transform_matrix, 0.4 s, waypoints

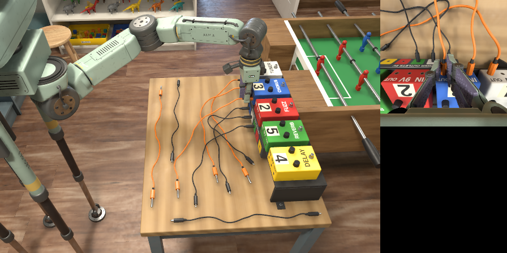R 842 59 117, 5 0 -100, 3 100 0, 12. Base. Camera 583 -745 843, 5 68 -73, 100 -8 0
matrix: -0.998 0.028 0.048 0.842 0.028 1.000 -0.003 0.059 -0.048 -0.002 -0.999 0.117; gripper: 0.012
base: 0.000 0.000 0.000

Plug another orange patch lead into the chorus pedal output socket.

matrix: -0.998 0.030 0.057 0.841 0.030 1.000 -0.003 0.059 -0.057 -0.002 -0.998 0.118; gripper: 0.027
